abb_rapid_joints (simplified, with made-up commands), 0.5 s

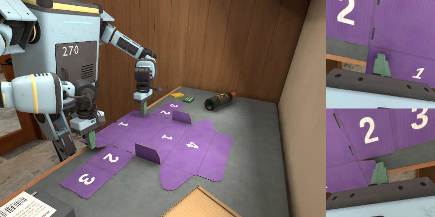R joints 58 58 -73 116 61 -83 64, 357 -281 35, 0 -2 -100, -11 -99 2, 0. L joints 68 25 -83 100 58 -87 68, 394 83 20, 2 1 -100, -10 -100 -1, 0. Torso joints 504. Base. Camera 798 -729 450, -31 86 -41, 93 36 3
T_ROB_R: MoveAbsJ [58.4,57.5,-72.6,116.5,61.3,-83.5,63.9], v10, fine, tool0;
T_ROB_R: g_MoveTo 0.0;
T_ROB_L: MoveAbsJ [67.6,25.5,-83.2,100.2,58.2,-87.4,68.0], v10, fine, tool0;
T_ROB_L: g_MoveTo 0.0;
Set_torso [504.1];
Set_base [0.0,0.0,0.0];

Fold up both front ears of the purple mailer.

T_ROB_R: MoveAbsJ [61.7,51.5,-72.1,118.2,62.6,-88.7,69.4], v150, fine, tool0;
T_ROB_R: g_MoveTo 0.2;
T_ROB_L: MoveAbsJ [67.5,25.3,-83.3,100.0,58.2,-87.1,68.0], v10, fine, tool0;
T_ROB_L: g_MoveTo 0.3;
